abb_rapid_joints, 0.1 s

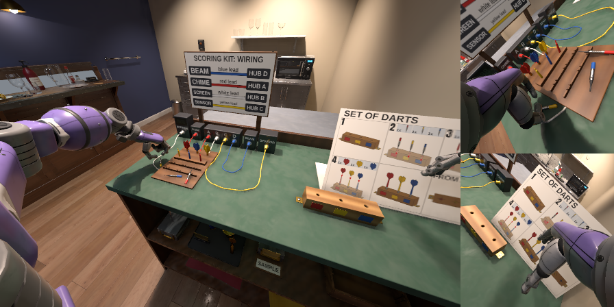R joints -37 141 53 65 131 -46 -25, 665 -238 164, 0 0 -100, 82 58 0, 96, tips 15 -12 123, 21 106 124, 4 106 125, -13 107 122. L joints 110 87 -98 58 131 -53 -59, 440 625 33, 1 -1 -100, -97 26 -1, 7, tips 18 -31 106, 18 -63 107, 6 -44 74, -10 -40 66. Torso joints 415. Base. Head 35 35. Camera 165 50 433, 68 47 -57, 57 -82 0
T_ROB_R: MoveAbsJ [-37.3,140.7,53.3,65.2,131.0,-46.4,-24.7], vmax, fine, tool0;
T_ROB_R: g_MoveTo 96.0;
T_ROB_R: Set_thumb [14.9,-12.1,123.0];
T_ROB_R: Set_index [21.1,105.7,124.2];
T_ROB_R: Set_middle [4.0,106.4,125.3];
T_ROB_R: Set_ring [-12.5,106.7,121.6];
T_ROB_L: MoveAbsJ [110.0,87.2,-97.8,58.1,131.1,-53.4,-59.4], vmax, fine, tool0;
T_ROB_L: g_MoveTo 6.7;
T_ROB_L: Set_thumb [18.1,-31.4,106.1];
T_ROB_L: Set_index [18.1,-62.7,107.5];
T_ROB_L: Set_middle [6.2,-43.6,74.2];
T_ROB_L: Set_ring [-10.0,-40.2,66.2];
Set_torso [414.8];
Set_base [0.0,0.0,0.0];
Set_head [34.9,34.6];

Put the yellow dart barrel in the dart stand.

T_ROB_R: MoveAbsJ [-37.2,140.6,53.3,65.3,130.9,-46.4,-24.7], vmax, fine, tool0;
T_ROB_R: Set_thumb [14.9,-12.0,123.1];
T_ROB_R: Set_index [21.1,105.6,124.3];
T_ROB_R: Set_ring [-12.6,106.7,121.6];
T_ROB_L: MoveAbsJ [109.0,84.7,-97.3,53.2,133.5,-57.8,-66.8], vmax, fine, tool0;
T_ROB_L: g_MoveTo 7.2;
T_ROB_L: Set_index [17.8,-63.4,107.7];
T_ROB_L: Set_middle [6.0,-43.5,74.7];
T_ROB_L: Set_ring [-10.0,-39.7,65.8];
Set_base [0.0,0.1,0.0];
Set_head [34.7,34.6];
